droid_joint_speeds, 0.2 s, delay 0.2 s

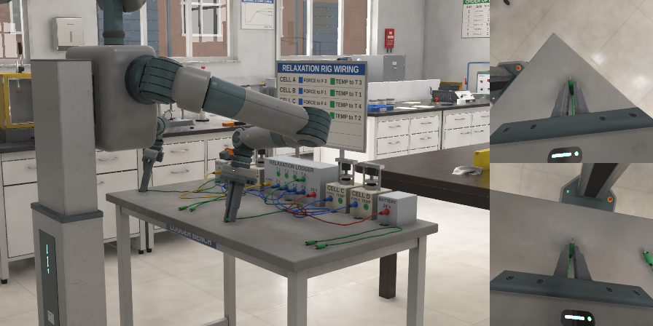R joints 70 33 -101 120 -100 81 88, 383 -114 15, -26 -1 -97, -2 100 0, 11. L joints 85 71 -118 117 -106 76 10, 395 473 15, -20 17 -97, 65 76 0, 12. Torso joints 783. Base. Camera -839 -1772 542, 60 78 -17, 79 -61 -1

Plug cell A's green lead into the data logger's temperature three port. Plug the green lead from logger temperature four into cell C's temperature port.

[0.06, 0.00, 0.02, 0.04, 0.07, 0.05, -0.06, 1.00, 0.17, 0.01, -0.06, 0.12, 0.04, 0.09, -0.04, 1.00, 0.002, 0.000, 0.000, 0.00]
